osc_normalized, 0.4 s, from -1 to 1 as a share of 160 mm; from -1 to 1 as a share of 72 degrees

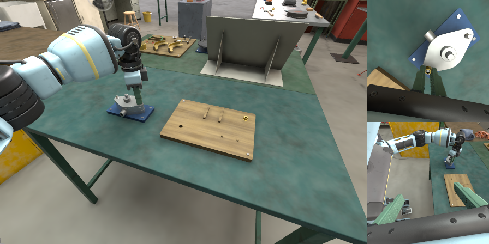R 345 -166 397, 14 81 -57, 98 -4 19, 110. L 666 287 70, 0 -1 -100, 90 43 0, 12. Camera 207 18 422, 72 16 -68, 22 -98 0

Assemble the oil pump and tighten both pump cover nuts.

[0.000, 0.000, 0.000, 0.000, 0.000, 0.000, -1.00, 0.000, 0.000, 0.000, 0.001, -0.004, -0.322, 1.00]
